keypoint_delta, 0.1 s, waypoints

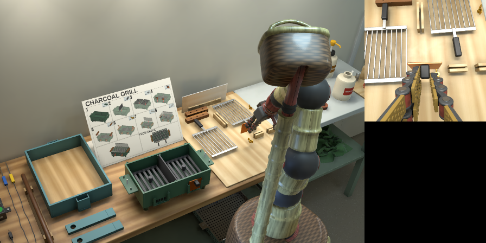R 368 1240 1547, -24 88 42, 86 -1 50, 15. Base. Camera 2216, 3 62 78, 100 -5 0

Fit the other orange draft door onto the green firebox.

R446485461511500506485501492 B500499500
